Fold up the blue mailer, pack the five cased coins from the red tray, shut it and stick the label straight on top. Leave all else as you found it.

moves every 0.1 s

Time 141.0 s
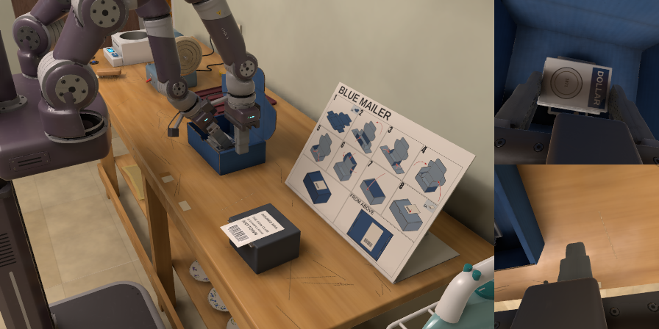C531 R492653523500600500549500413000e458537506 L477668566550582528550499413081e429554553

L498503501507500499500
L499501501503500499500
hold
hold
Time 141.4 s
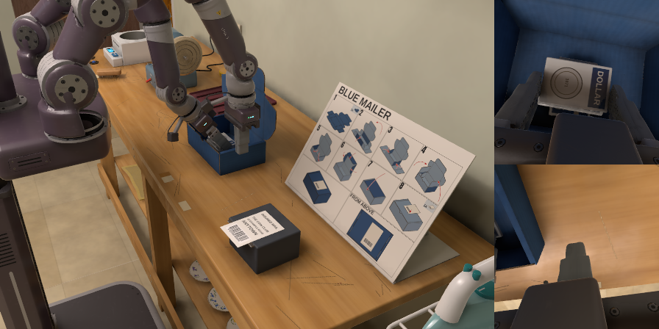C531 R492653523500600500549500413000e458537506 L477669566551580532550503413081e429556551

R513493500507500501500 L499500500500500500514
R525488499513499502500
R520491499511499501500
R507496500e502501494 L499499500e505499500
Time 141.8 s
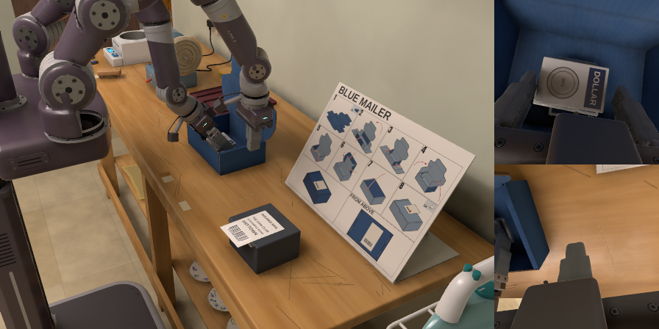C531 R499650523498599513550512414000e461538501 L477669566551580533550504413094e429556550

R501498501 L498498501
R512495503506499500500 L498486501
R526493506513499501500 L499473501499500500500
R534494510514499501500 L499475500494500502500
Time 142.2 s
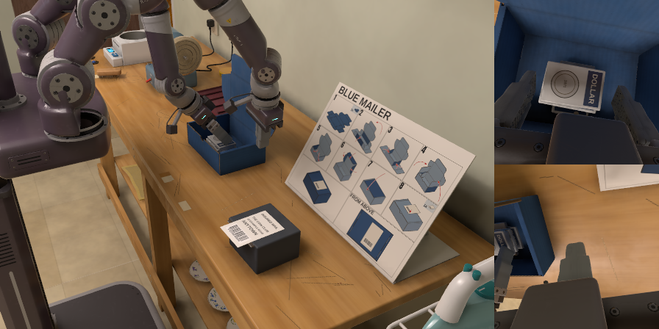C531 R507648525497597525551523417000e464540498 L476662566551580531550502413094e428551551

R538496515512499501500 L499485500488500504500
R541498521507499500500 L499490502485501506500
R541499525 L498490503484501506500
R526499531 L497491502484501506500
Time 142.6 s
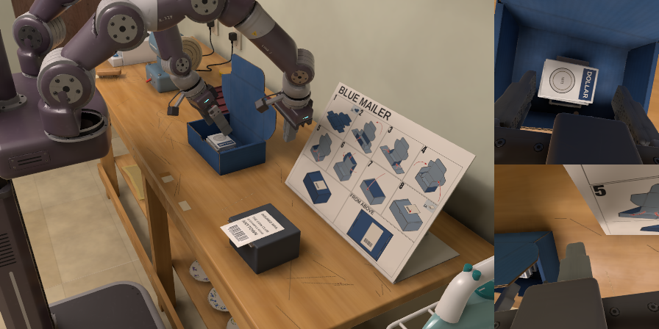C531 R524648534496594533552530420000e472551499 L476658567544589512549487414094e425543560

R508499535 L497491500485501505500e492493519
R494499536 L495489503490500506500
R483499532 L492486504496501508500
R477498529 L492483503499502508500
